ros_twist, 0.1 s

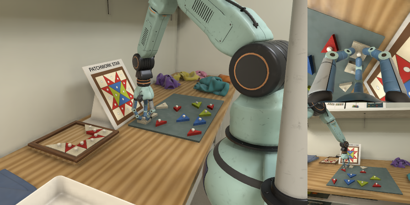R 441 -249 36, -1 0 -100, 98 -20 -1, 21, tips 0 -19 147, 16 10 146, -16 9 146. Base. Camera -2 550 419, 42 -85 -33, -90 -45 1

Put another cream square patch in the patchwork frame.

twist: {linear: {x: 0.000, y: 0.000, z: 0.000}, angular: {x: 0.00, y: 0.00, z: 0.00}}
gripper: {position: 0.012}
thumb: {thumb_x: 0.000, thumb_y: 0.031, thumb_z: -0.001}
index: {index_x: -0.020, index_y: -0.016, index_z: 0.000}
middle: {middle_x: 0.021, middle_y: -0.011, middle_z: -0.001}
cmd_vel: {linear: {x: 0.000, y: 0.000}, angular: {z: 0.00}}
